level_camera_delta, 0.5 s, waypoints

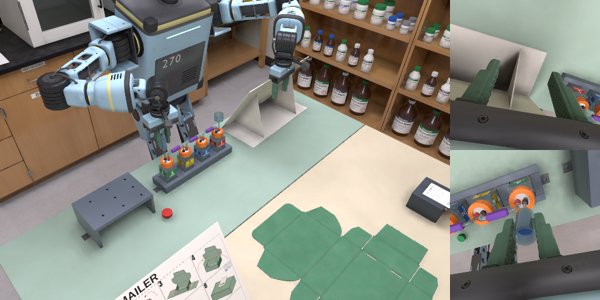R -202 833 1011, 0 100 1, -78 0 -63, 24. L 227 783 1262, 0 100 0, -62 0 -78, 62. Base. Camera 1044, 1 65 76, 100 -2 0

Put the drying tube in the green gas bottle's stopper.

R500513500500500500476 L500499500 B500500500
